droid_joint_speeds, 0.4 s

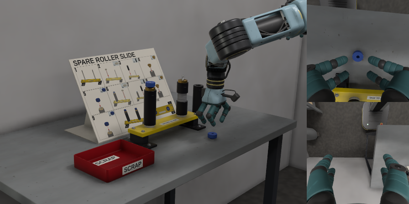R joints -7 120 16 125 -61 79 129, 368 -300 316, 0 0 -100, 0 100 0, 112, tips 19 -66 131, 19 66 131, -19 66 131, -19 -66 131. L joints 60 69 -91 121 -115 71 149, 363 263 50, 1 0 -100, -5 100 0, 38, tips 19 27 111, 19 -27 111, -19 -27 111, -19 27 111. Torso joints 813. Base. Camera -435 1472 523, 64 -72 -27, -74 -67 2

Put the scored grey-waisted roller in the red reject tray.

[-0.01, 0.00, 0.00, -0.01, 0.00, 0.00, 0.00, 0.00, 0.000, 0.000, 0.000, 0.000, 0.000, 0.000, 0.000, 0.000, 0.000, 0.000, 0.000, 0.000, 0.35, 0.11, 0.39, 0.19, 0.53, 0.53, -0.06, 0.66, 0.000, 0.000, 0.000, 0.000, 0.000, 0.000, 0.000, 0.000, 0.000, 0.000, 0.000, 0.000, 0.000, 0.000, 0.000, 0.000]
